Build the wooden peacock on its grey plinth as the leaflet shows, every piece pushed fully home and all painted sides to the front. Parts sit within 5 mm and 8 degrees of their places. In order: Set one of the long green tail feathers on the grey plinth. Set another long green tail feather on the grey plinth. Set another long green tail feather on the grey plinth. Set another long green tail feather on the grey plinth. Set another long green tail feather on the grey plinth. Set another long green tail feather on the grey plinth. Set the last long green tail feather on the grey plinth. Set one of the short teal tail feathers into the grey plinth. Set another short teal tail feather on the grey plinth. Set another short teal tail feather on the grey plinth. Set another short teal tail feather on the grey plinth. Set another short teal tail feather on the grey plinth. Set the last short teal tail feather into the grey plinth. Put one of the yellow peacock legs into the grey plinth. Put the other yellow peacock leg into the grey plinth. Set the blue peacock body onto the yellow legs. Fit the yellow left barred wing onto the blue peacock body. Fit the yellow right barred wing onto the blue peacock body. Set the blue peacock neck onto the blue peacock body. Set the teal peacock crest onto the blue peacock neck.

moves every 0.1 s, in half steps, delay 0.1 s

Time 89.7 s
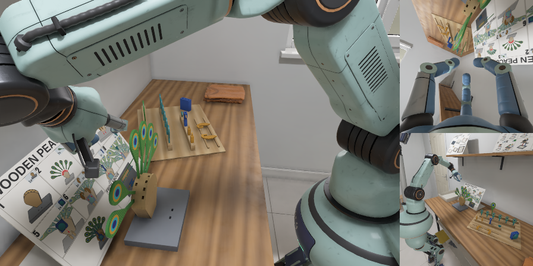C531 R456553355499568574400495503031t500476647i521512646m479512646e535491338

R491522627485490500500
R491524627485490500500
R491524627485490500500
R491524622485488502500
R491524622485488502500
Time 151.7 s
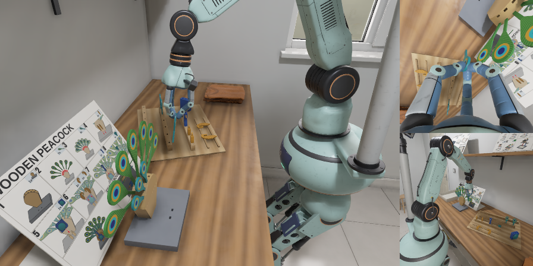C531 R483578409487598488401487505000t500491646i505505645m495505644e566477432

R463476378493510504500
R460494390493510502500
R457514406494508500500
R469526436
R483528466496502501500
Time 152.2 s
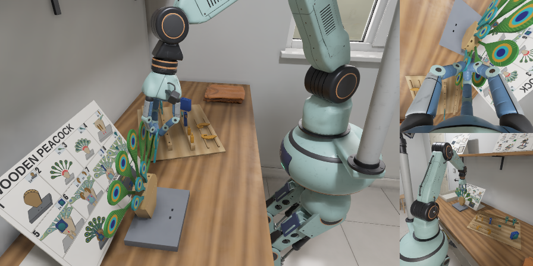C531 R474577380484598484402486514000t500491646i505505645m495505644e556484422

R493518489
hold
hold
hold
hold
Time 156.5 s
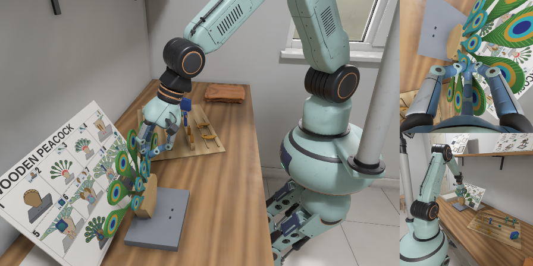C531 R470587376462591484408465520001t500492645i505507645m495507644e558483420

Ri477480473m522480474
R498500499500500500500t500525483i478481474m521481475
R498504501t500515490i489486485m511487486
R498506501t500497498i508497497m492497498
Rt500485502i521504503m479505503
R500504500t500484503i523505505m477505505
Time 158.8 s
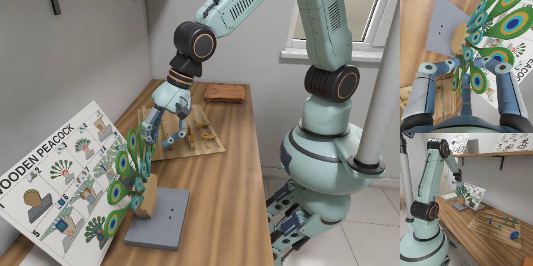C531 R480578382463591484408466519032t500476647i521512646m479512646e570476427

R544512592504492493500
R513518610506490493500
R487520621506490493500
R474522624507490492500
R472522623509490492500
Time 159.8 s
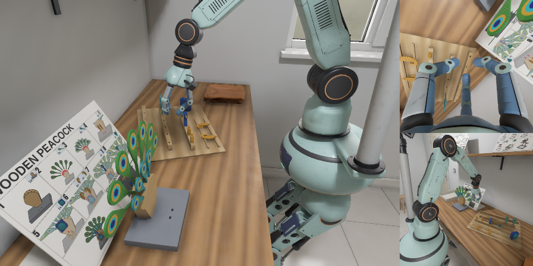C531 R477588443476596488403476499032t500476647i521512646m479512646e562479444

R470522621508490494500
R469522624508490494500
R468520622507490496500
R468522622507490496500
R468522622508490494500
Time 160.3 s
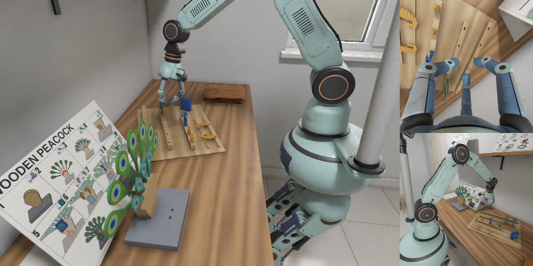C531 R469593477482598491402481488032t500476647i521512646m479512646e549490458

R468522622508490494500
R465524619507492496500
R464536614507492496500
R465546604506492495500
R471550577505494497500
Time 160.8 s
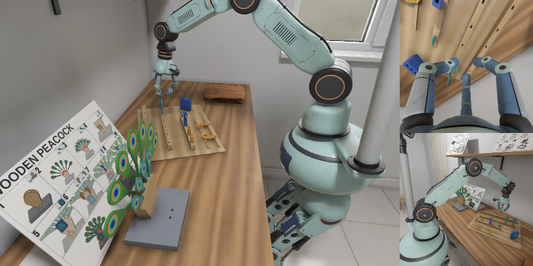C531 R460601509489599496403488479032t500476647i521512646m479512646e537511474

R480542546504496499500
R492522521
R496506505
hold
hold
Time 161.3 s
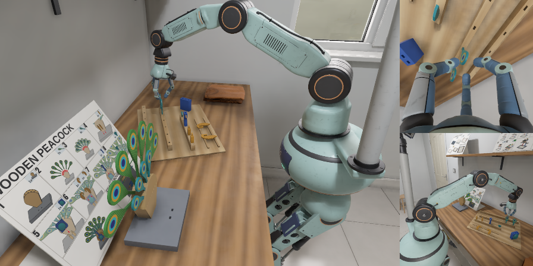C531 R456608518490599497404490476032t500476647i521512646m479512646e534519478

hold
hold
hold
R501514498t500505500i496498500m504498500
R501528498
R500534500t500505500i496498500
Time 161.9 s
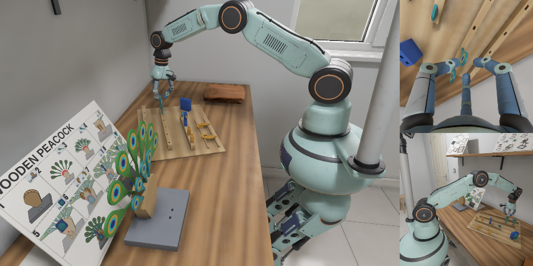C531 R456611518490599498404490476026t500480647i519511647m481511646e533520478

R500530500t500505500i496498500m504498500
R500518500t500505500i496498500m504498500
Rt500505500i496498500m504498500
R500500500t500505500i496498500m504498500
Rt500505500i496497500m504498500
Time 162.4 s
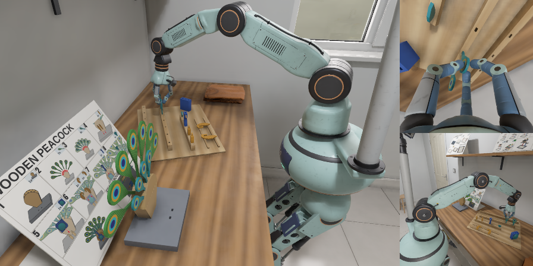C531 R456615518490599498404490476014t500487647i513508647m486508646e532522478

Rt500505500i496497500m504498500
Rt500500499i500499500m504497500
Rt500500499m504497500
Rm505496499
Rt500502499i498499499m501498499
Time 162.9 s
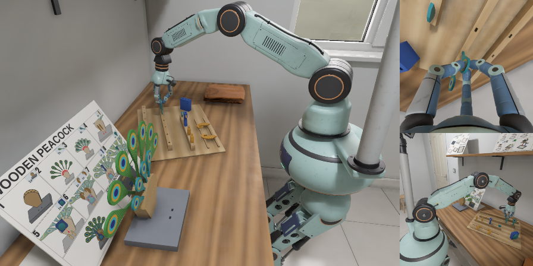C531 R456615518490599498404490476009t500487647i512507647m491506647e532522478

Rt500513494i485491491m512492491
Rt500523487i473484481m523486481
Rt500528480i470481473m530481472
R500498500t500527481
R500486500t500526482i473482475
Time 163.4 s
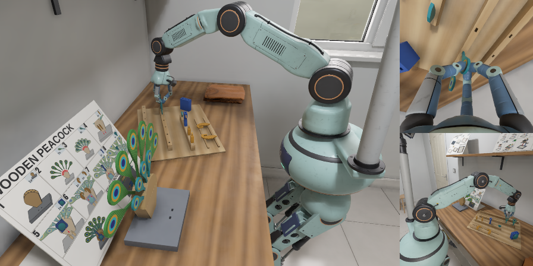C531 R456615518490599498403490476000t500491646i505505644m495505644e532522478

R498472499
R498450499
R502436494
R509440476496502499500
R515452448492504500500
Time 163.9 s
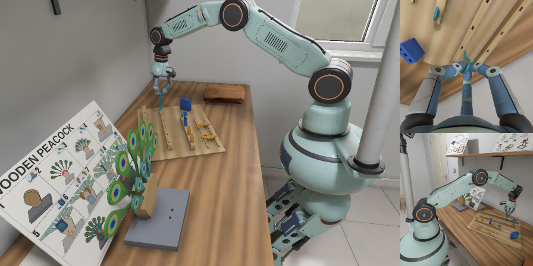C531 R457602516490599497403489477000t500491646i505505644m495505644e535515476

R523466417487508500500
R530474392485510500500
R531478382484510499500
R530478379484510499500
R528478377482510499500
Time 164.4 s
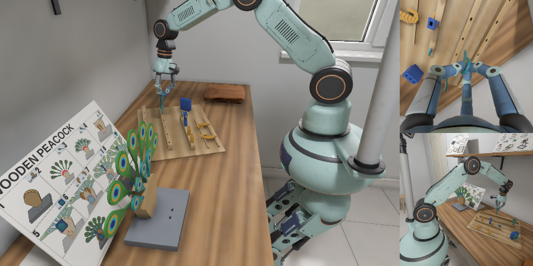C531 R464595488488598486402486486000t500491646i505505644m495505644e543498464

R529478375482510499500
R528478377481510501500
R526478378481510501500
R525480380482510499500
R526480376482512499500
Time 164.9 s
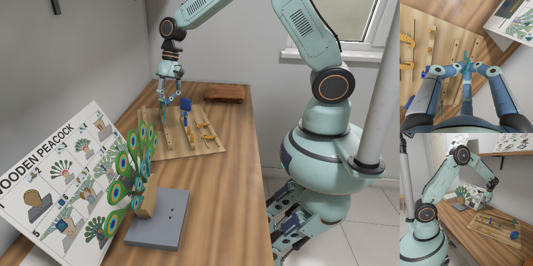C531 R472589454486595471401485498000t500491646i505505644m495505644e553486452

R526478378484512499500
R526478378481510501500
R526478378481510501500
R524478378481510501500
R518480376481510501500
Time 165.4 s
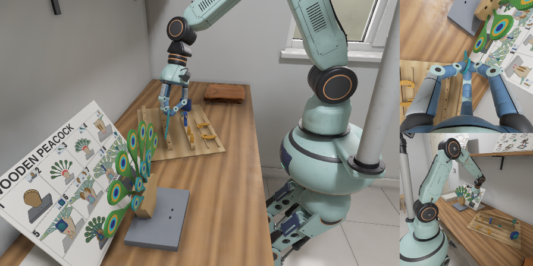C531 R479583421482589458402485511000t500491646i505505644m495505644e562479442

R509484378482510499500
R484500387484508499500
R458516402488506498500
R460526430490504499500
R477524458
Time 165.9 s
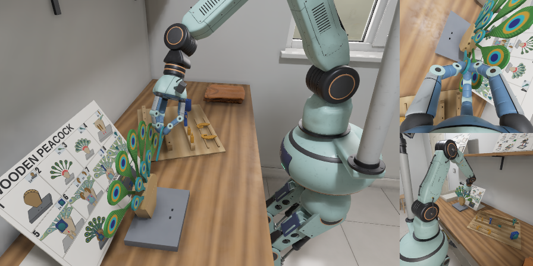C531 R475584393480584449403488519000t500491646i505505644m495505644e558482435

R491514481
hold
R498502499
hold
hold
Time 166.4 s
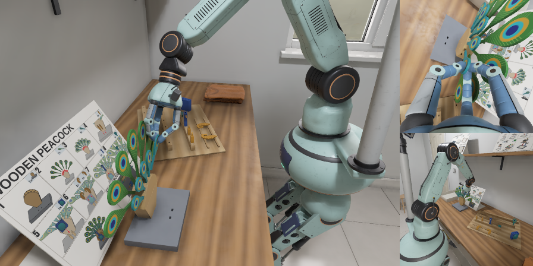C531 R473585390479583448403488519000t500491646i505505644m495505644e556483434

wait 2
R502502499
R503504497498500499500
R504506495496500501500
R501506496
R499506498
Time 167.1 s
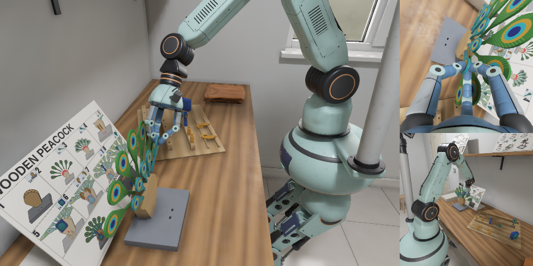C531 R474587390479582447403488520000t500491646i505505644m495505644e555483434

R497508497
R497510497
R499508498
R499506498501504504500
R497504497503508511500
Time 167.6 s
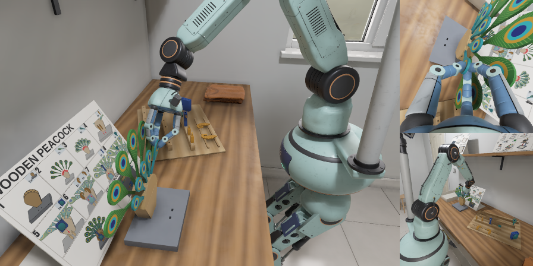C531 R473589389478582447403487521000t500491646i505505644m495505644e554484433

R495504496503510518500
R495506496503512520500
R495508496503514520500
R495508496501512517500
R497510497502508513500
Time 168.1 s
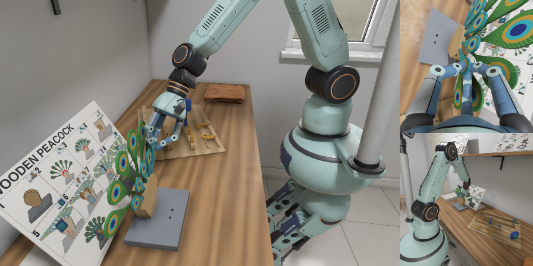C531 R472590388460578451409471530001t500491645i505506644m495506645e558482432

R497510495
R498510493
R496510493
R495510494
R497510495
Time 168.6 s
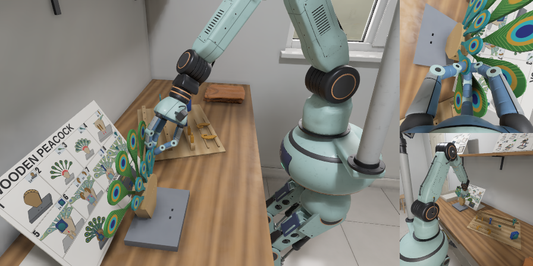C531 R471593386457577453410469531001t500491645i505507644m495507645e556483431

hold
hold
Rt500524484
hold
R498500499
hold
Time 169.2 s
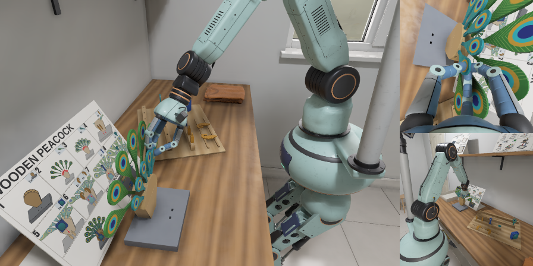C531 R471593386457577453410469531001t500492645i505507644m495507645e556483431

R498502499
hold
R500500500
hold
Ri474480474
Rm527480473
Ri475481474m526480473
R498502499500500500500t500520487i480483479m521482478
R497504497t500506495i495492492m505491491
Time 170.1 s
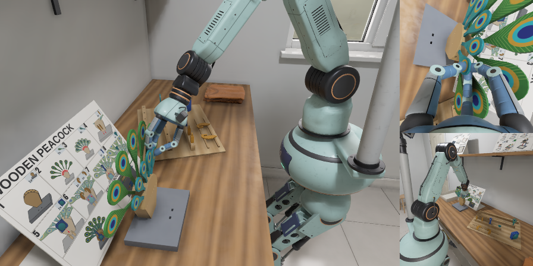C531 R471593386457577453410469531001t500492645i505507644m495507645e556483431

R497504497t500489501i513502501m487502500
Rt500485502i519505503m481505502
Rt500484503i521505504m479505504
Rt500491502m486505503
R500500500t500498501i503502501m496502501
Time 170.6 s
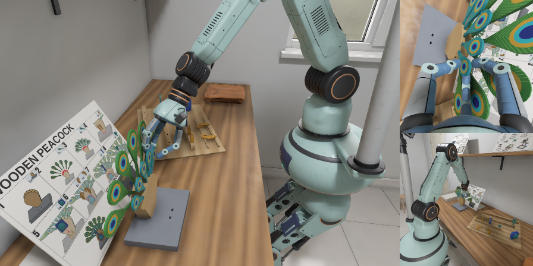C531 R471594386457577453410469531034t500476646i523511646m477511646e556483430

Rt500501500i498500500m502500500
Rm504500500
Ri497500500
R503494503i498500500m502500500
R510484509
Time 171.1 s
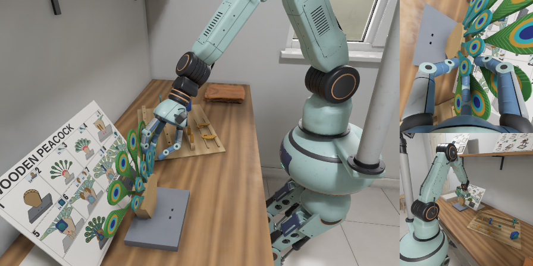C531 R471594386457577453410469531034t500476647i523512647m477512647e556483431

R519470520i499500500m501500500
R530458532
R546462541502498499500i499500500m501500500
R562478550505498497500m501500500
R564494567509496497500
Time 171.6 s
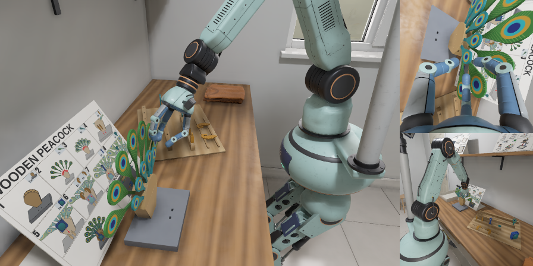C531 R480585394457577453410468530033t500476647i521512647m478512647e569475435

R550506586511492497500
R523512605514490496500
R490514616514490496500
R472516623516490494500
R467516626516490494500
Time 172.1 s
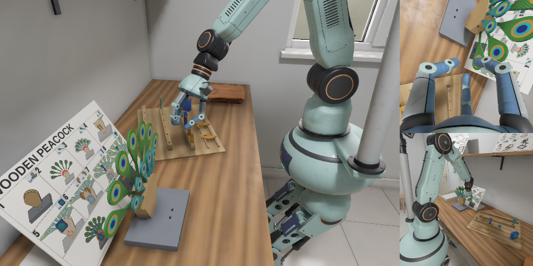C531 R486587420462583459407468520032t500476647i521512647m479512647e570475442

R464514627516490496500
R465514625518490497500
R465516625518490497500
R465516625516490496500
R465516625516490496500
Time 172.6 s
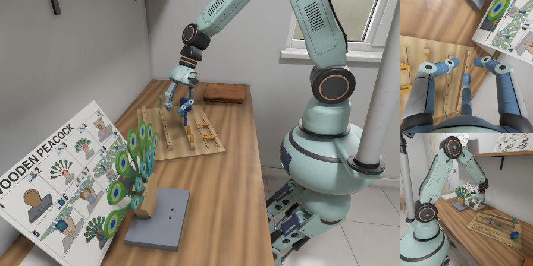C531 R477591454469590468405469506032t500476647i521512647m479512647e559482453

R465514623518490497500
R465514625518490497500
R463514625518490497500
R463516623516492496500
R462516622515492498500
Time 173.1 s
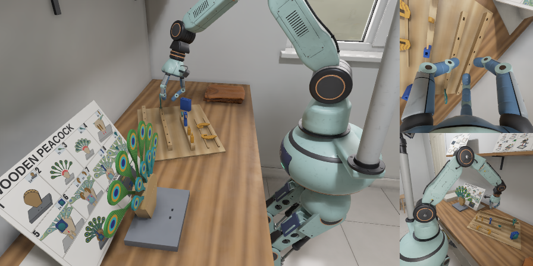C531 R468594488475594479404473492032t500476647i521512647m479512647e548494467

R462516622517490499500
R462514622518490497500
R459522617515490498500
R456538614515492498500
R464546594513494500500
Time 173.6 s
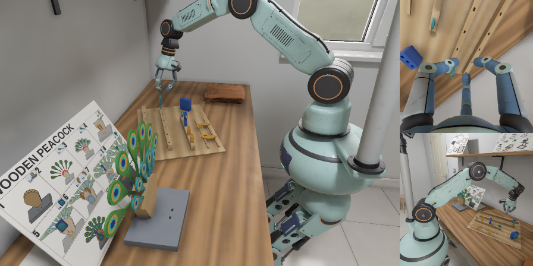C531 R458599522479597490405478480032t500476647i521512647m479512647e537517482

R473544563508496500500
R484530533506496500500
R493516510504498501500
hold
hold
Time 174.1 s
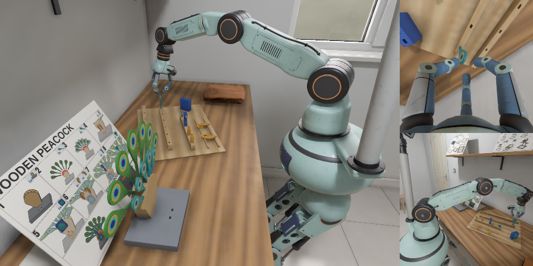C531 R453607534480598495405480476032t500476647i521512647m479512647e534529487

hold
hold
hold
R500506500t500505500i496498500m504497500
R500514500
R500528500t500505500i496498500m505497500
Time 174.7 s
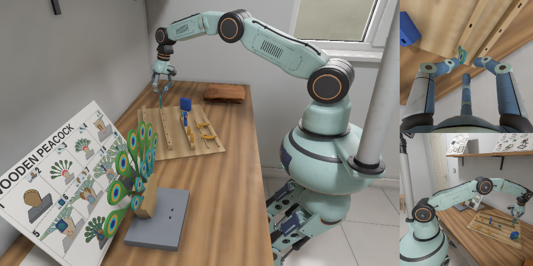C531 R453608534480598495405479476028t500478647i520511647m481511647e534529487

R498534499t500505500i496498500m505498500
R500530500t500505500i496498500m505498500
R500520500t500505500i496497500m505497500
Rt500505500i496497500m505497500
Rt500505500i496497500m505497500
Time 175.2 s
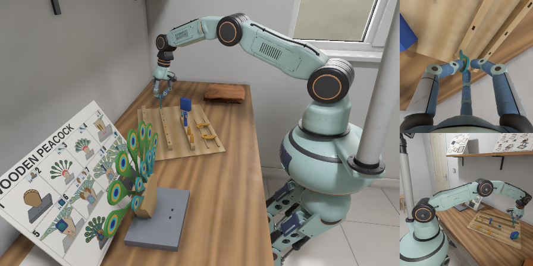C531 R453615534480598495405479476014t500486647i514508647m487507647e533532488

R499500502t500505500i495498500m505497500
Rt500500499i495497499m505496499
Rt500499499i494497499m506496499
Ri495496499
Ri495497500m501499499
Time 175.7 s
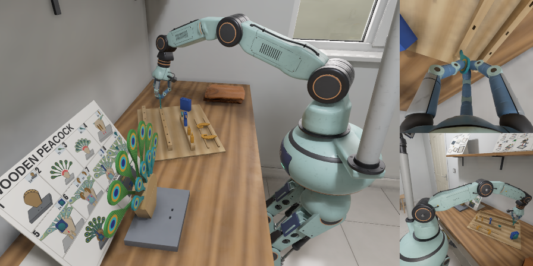C531 R453615534480598495405479476005t500486647i508506647m493505648e533532488

Rt500506498i494496497m507495496
Rt500516491i482489486m520488485
Rt500525484i472483473m531482472
Rt500528482i469482470m533480468
hold
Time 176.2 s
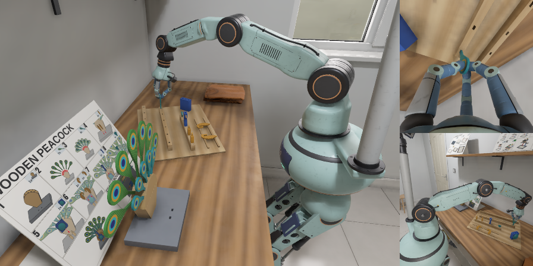C531 R453615534480598495405479476000t500489646i505504646m495504646e533532488

Rt500526483
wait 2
R500486500
R500470500
R502456499
R507448496
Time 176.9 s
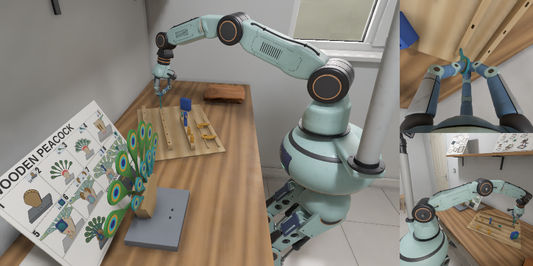C531 R453609534480598495405479476000t500489646i505504646m495504646e534529487

R521446477494502498500
R535448454488504498500
R539462420482506499500
R536482394476508497500
R532490380472508496500
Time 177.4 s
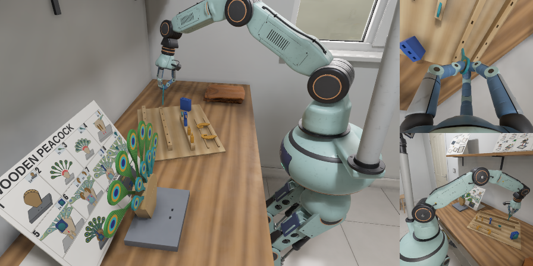C531 R461599517480597484404478483000t500489646i505504646m495503646e540510480

R530492378472508496500
R531490374470508495500
R531490374470510495500
R529492373470510495500
R529492373470508495500
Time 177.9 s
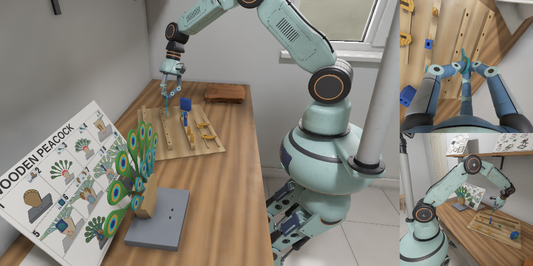C531 R469596483481590462402478497000t500489646i505504646m495503646e546497469

R529492375472508496500
R529492375471508498500
R529492375470508497500
R527492374470508495500
R527492374470508495500
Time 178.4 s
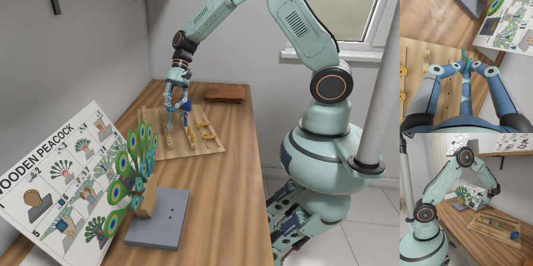C531 R477594449479578441402482510000t500489646i505504646m495503646e551489459

R527494373470508497500
R524494371470510497500
R513494372471510498500
R485504381476506497500
R460516390478504496500
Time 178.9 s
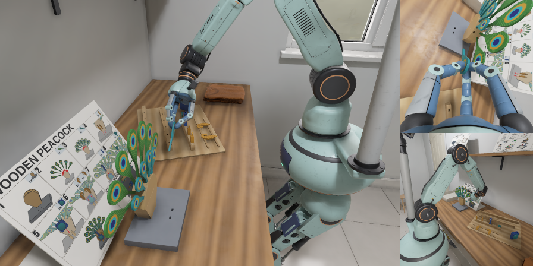C531 R481592414476562426403489522000t500489646i505504646m495503646e550487449

R461522415484502497500
R476520447492500500500
R491512474
hold
hold
